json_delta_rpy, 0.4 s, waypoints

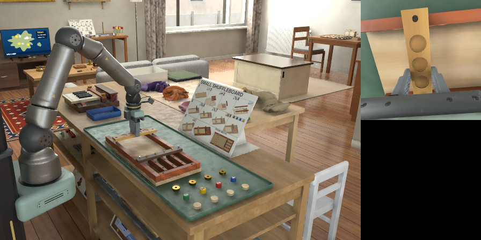R 505 -30 79, 0 0 -100, -29 -96 0, 39. Base. Camera -558 -1156 693, 73 59 -34, 63 -78 0

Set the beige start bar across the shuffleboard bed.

{"arm": {"position": {"x": -0.4, "y": 0.1, "z": -8.2}, "grip": 0.27}}
